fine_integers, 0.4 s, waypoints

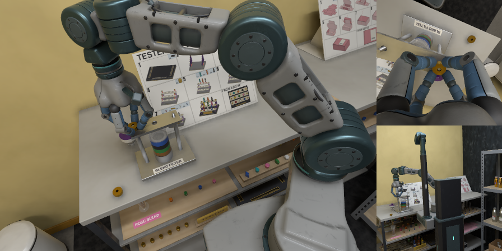R 399 314 182, 0 0 -100, 26 97 0, 22, tips 0 -20 156, 20 0 156, 0 21 156, -21 0 156. Base. Camera -35 208 553, 72 -7 -69, -20 -97 -11
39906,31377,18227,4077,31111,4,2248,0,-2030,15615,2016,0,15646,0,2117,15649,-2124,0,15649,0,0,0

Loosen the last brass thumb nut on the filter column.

39986,31449,18358,-10050,29773,5,815,0,-1414,15330,1022,0,15156,0,1228,15261,-1138,0,15211,8,1,-3
